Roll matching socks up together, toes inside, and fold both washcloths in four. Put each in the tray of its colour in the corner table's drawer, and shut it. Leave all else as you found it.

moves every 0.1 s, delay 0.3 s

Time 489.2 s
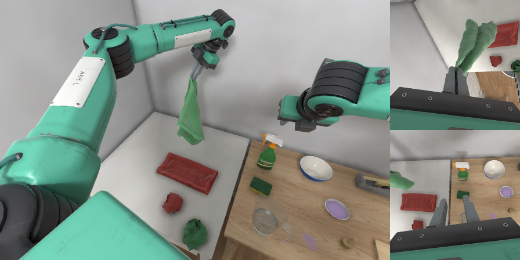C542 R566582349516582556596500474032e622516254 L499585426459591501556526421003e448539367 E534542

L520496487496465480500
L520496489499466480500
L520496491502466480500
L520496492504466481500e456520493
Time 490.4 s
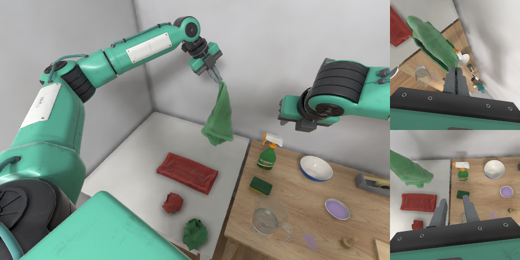C542 R567582349515582556596500474032e623516254 L524581413557582510573444540003e415558363 E534542

L510494492509487494500
L509495492508488495500
L510494492508489495500
L510494491508490496500
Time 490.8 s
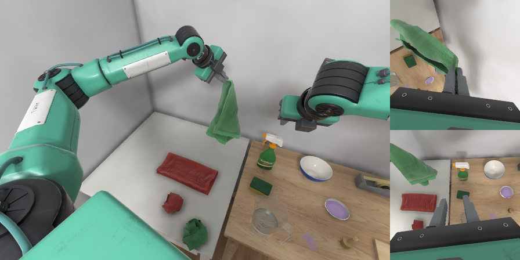C542 R567582349516582556596500474032e622516254 L529579411561570537553429547003e411562361 E534542

L509494490507491497500
L508494491507492497500
L507495491506493497500
L507495491506494498500
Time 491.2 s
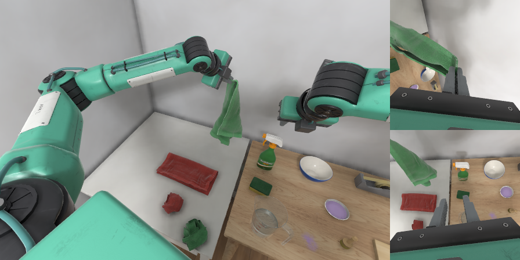C542 R567583349516582556596500474032e622516254 L533578408558561555540421546003e412563362 E534542

L506495492505494498500
L506495492504495499500
L505496493504497499500e508499503
L503496495503498499500
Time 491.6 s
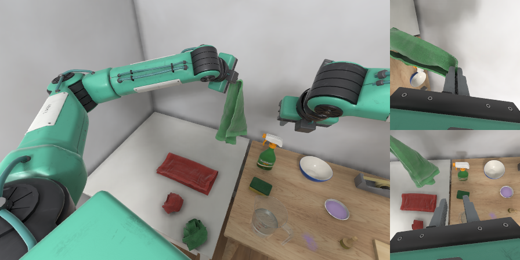C542 R567583349516582556596500474032e622516254 L536576405554553565532415543003e416565363 E534542

L501497496
hold
hold
hold
